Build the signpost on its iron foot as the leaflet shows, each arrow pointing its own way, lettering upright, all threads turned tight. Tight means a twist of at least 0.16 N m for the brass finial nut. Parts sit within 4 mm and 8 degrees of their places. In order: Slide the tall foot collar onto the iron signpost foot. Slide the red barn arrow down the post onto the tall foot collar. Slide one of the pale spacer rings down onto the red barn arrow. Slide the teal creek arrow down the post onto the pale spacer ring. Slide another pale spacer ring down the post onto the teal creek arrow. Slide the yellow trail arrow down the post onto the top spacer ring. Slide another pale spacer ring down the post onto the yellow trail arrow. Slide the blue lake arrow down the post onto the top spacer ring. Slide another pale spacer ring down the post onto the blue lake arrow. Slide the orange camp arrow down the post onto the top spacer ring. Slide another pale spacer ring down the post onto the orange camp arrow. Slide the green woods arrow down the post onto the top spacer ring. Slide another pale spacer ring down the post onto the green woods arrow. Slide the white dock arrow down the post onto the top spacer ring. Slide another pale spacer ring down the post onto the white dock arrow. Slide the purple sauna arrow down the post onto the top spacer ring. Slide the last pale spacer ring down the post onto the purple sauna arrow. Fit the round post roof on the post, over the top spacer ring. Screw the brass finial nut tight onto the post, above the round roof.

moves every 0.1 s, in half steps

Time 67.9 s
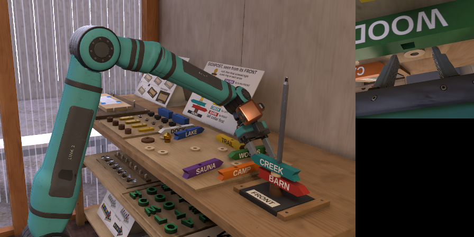C515 R576615541537574445583500556060

R497496500500500500460
R497496500500500500460
R500498500500500500467
hold
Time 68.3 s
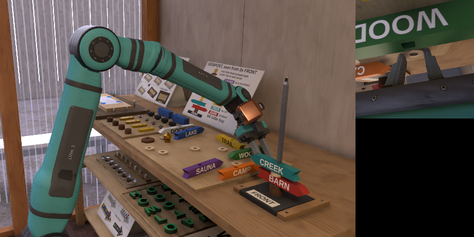C515 R576614541537574445583500556032

hold
R499482498
R496454495
R495414485
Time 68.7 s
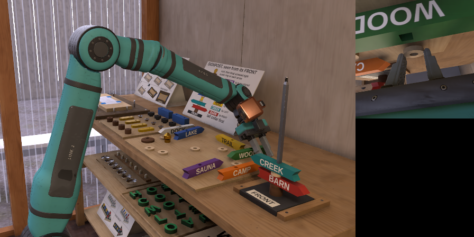C515 R576611540537574444583500556032

R495378473
R493356456
R492344441500502500500
R490344430499504498500
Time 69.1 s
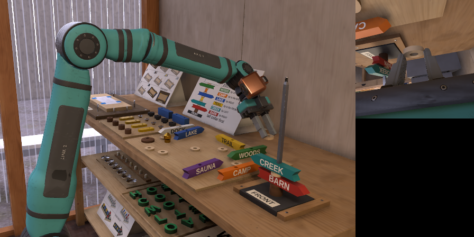C515 R575592535537575445583500556032

R488346421
R488350415499504498500
R488354407
R486356403499504499500
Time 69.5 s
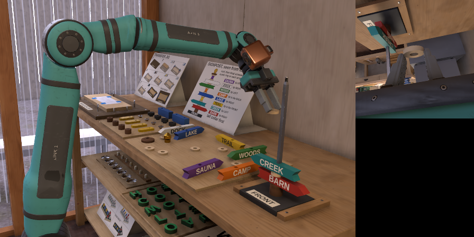C515 R573564519536575444584500554032

R486362397499504499500
R483366391
R483370386500504500500
R484382379500504500500
